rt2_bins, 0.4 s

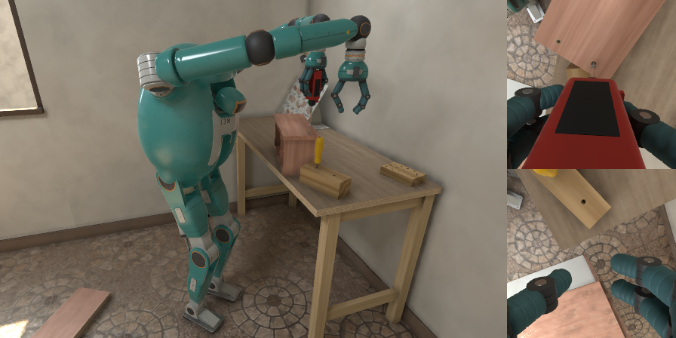R 564 39 1094, 2 1 -100, 93 37 2, 30, tips 0 -24 146, 12 23 147, -12 23 147. L 401 192 1106, -2 -3 -100, 54 84 -4, 35, tips 0 25 144, 12 -27 146, -12 -26 146. Base. Camera 713 -1000 1325, -39 83 -41, 90 43 1

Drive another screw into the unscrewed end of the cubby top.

0 128 128 128 128 128 128 193 128 128 128 128 128 128 128 128 128 128 128 120 128 128 128 215 128 128 128 128 128 128 128 128 128 128 128 128
